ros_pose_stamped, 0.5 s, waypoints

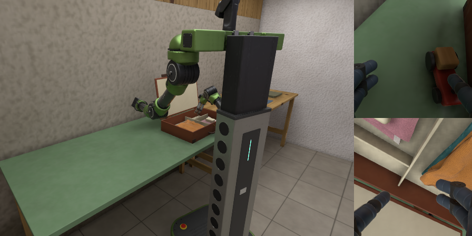R 502 -213 147, 48 13 -87, -69 67 -28, 65, tips 0 -41 145, 12 40 146, -12 41 146. L 709 21 68, 36 -69 -63, -89 -47 0, 101, tips 0 59 146, 12 -58 147, -12 -58 147. Base. Camera -744 781 665, 79 -51 -35, -54 -84 2
right_pose: {position: {x: 0.5015, y: -0.2126, z: 0.1472}, orientation: {x: -0.406, y: 0.877, z: -0.045, w: 0.254}}
right_gripper: {position: 0.0648}
right_thumb: {thumb_x: 0.0000, thumb_y: -0.0413, thumb_z: 0.1452}
right_index: {index_x: 0.0115, index_y: 0.0404, index_z: 0.1464}
right_middle: {middle_x: -0.0115, middle_y: 0.0409, middle_z: 0.1461}
left_pose: {position: {x: 0.7089, y: 0.0214, z: 0.0680}, orientation: {x: 0.771, y: -0.467, z: 0.371, w: 0.222}}
left_gripper: {position: 0.1007}
left_thumb: {thumb_x: 0.0000, thumb_y: 0.0595, thumb_z: 0.1458}
left_index: {index_x: 0.0115, index_y: -0.0585, index_z: 0.1471}
left_middle: {middle_x: -0.0115, middle_y: -0.0582, middle_z: 0.1470}
base: {forward: 0.0000, left: 0.0000, turn_left: 0.000}

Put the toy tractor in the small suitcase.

right_pose: {position: {x: 0.5016, y: -0.2124, z: 0.1472}, orientation: {x: -0.404, y: 0.879, z: -0.043, w: 0.250}}
right_gripper: {position: 0.0654}
right_thumb: {thumb_x: 0.0000, thumb_y: -0.0410, thumb_z: 0.1452}
right_index: {index_x: 0.0115, index_y: 0.0410, index_z: 0.1464}
right_middle: {middle_x: -0.0115, middle_y: 0.0413, middle_z: 0.1461}
left_pose: {position: {x: 0.7113, y: 0.0086, z: 0.0678}, orientation: {x: 0.760, y: -0.482, z: 0.370, w: 0.232}}
left_gripper: {position: 0.1151}
left_thumb: {thumb_x: 0.0000, thumb_y: 0.0680, thumb_z: 0.1455}
left_index: {index_x: 0.0115, index_y: -0.0660, index_z: 0.1467}
left_middle: {middle_x: -0.0115, middle_y: -0.0667, middle_z: 0.1466}
base: {forward: 0.0000, left: 0.0001, turn_left: 0.000}
